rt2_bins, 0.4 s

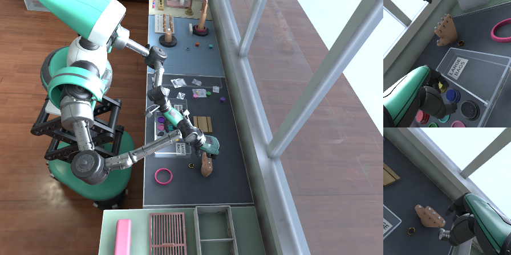R 582 -337 926, 0 1 -100, 97 26 0, 20, tips 15 22 124, 15 71 125, 6 43 74, -10 40 66, -22 39 60. L 456 -146 792, 1 0 -100, -90 43 -1, 25, tips 16 -20 125, 15 -74 126, 6 -44 70, -10 -41 62, -21 -39 56. Base. Camera 401 -926 1827, 11 62 -78, 99 0 14

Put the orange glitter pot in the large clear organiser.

0 128 128 128 128 128 128 201 128 128 128 128 128 128 128 128 128 128 128 128 128 128 128 131 150 148 128 128 130 189 128 129 128 128 128 128 128 128 129 128 128 129 127 128 130 128 128 128
